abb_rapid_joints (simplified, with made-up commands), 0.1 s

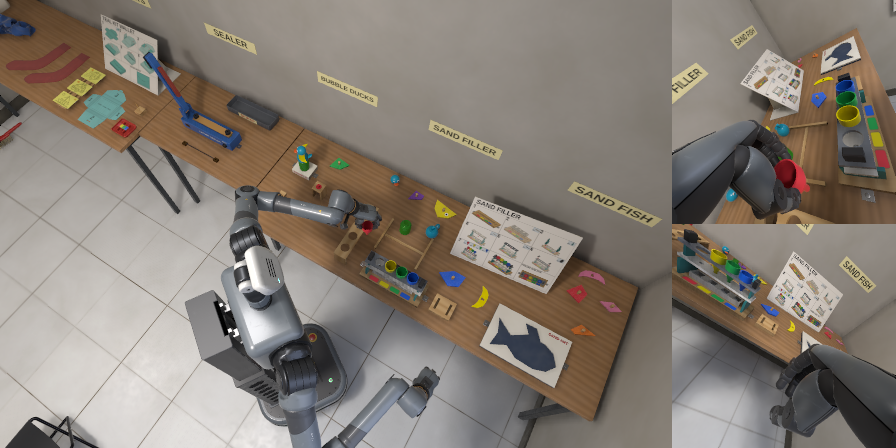R joints -23 52 2 126 52 -56 -3, 434 -358 151, -1 0 -100, 92 39 -1, 22, tips 17 27 123, 25 66 125, 6 66 125, -13 40 67. L joints 7 63 -23 125 43 -60 29, 523 252 214, -1 -1 -100, -95 31 0, 36, tips 17 -19 123, 26 -71 125, 6 -73 125, -13 -42 57. Torso joints 759. Base. Camera 139 -463 1798, 15 44 -89, 91 -41 -5
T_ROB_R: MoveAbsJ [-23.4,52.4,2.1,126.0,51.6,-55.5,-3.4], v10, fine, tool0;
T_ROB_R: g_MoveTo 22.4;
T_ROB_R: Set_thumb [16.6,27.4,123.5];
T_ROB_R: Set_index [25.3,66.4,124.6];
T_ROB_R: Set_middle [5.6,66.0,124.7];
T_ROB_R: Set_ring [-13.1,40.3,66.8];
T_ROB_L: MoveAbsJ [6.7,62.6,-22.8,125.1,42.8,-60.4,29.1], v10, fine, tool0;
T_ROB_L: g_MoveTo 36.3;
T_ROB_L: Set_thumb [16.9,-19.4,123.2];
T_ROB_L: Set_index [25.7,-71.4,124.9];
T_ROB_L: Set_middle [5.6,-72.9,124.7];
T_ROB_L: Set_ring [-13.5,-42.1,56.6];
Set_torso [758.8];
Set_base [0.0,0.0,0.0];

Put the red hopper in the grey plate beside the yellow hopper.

T_ROB_R: MoveAbsJ [-23.4,52.4,2.1,125.9,51.6,-55.5,-3.4], v10, fine, tool0;
T_ROB_R: Set_thumb [16.6,27.5,123.5];
T_ROB_R: Set_index [25.4,66.4,124.6];
T_ROB_R: Set_middle [5.6,66.1,124.7];
T_ROB_R: Set_ring [-13.3,40.2,66.9];
T_ROB_L: MoveAbsJ [13.1,53.6,-30.5,128.4,26.3,-75.8,49.7], v400, fine, tool0;
T_ROB_L: g_MoveTo 21.6;
T_ROB_L: Set_thumb [17.9,-34.0,120.7];
T_ROB_L: Set_index [24.8,-63.7,122.7];
T_ROB_L: Set_middle [5.6,-64.5,122.5];
T_ROB_L: Set_ring [-13.2,-41.3,57.0];
